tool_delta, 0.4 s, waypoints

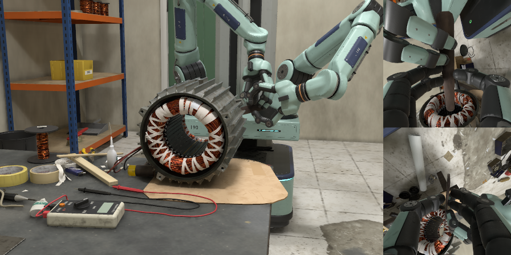R 235 228 1486, -3 82 -56, 76 -34 -55, 10, tips 0 -16 177, 15 16 178, -15 16 178. L 207 233 1439, -79 34 51, 27 94 -21, 20, tips 0 24 160, 15 -19 161, -15 -18 161. Camera 390, 0 21 98, 100 0 0

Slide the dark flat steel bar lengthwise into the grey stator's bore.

R500500500500500500494t500502500i500496500m500498500 L500500500500500500485t500484490i500513493m500513493
